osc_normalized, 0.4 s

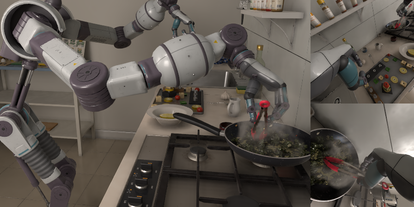R 784 -727 173, -24 -47 -85, 89 -45 0, 22, tips 23 32 153, 30 76 154, 7 74 152. L 741 103 294, -9 -14 -99, -82 57 -1, 7, tips 24 -38 133, 26 -78 135, 9 -54 93. Base. Camera 355 -1470 480, 14 94 -32, 99 -15 0

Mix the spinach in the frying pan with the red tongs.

[-0.173, 0.057, 0.157, -0.012, 0.003, -0.001, 0.87, 0.000, 0.000, 0.000, 0.000, 0.000, 0.000, 0.000, 0.000, 0.000, 0.000, 0.000, 0.000, 0.000, 0.000, 0.000, 0.88, 0.000, 0.000, 0.000, 0.000, 0.000, 0.000, 0.000, 0.000, 0.000, 0.000, 0.000, 0.000]
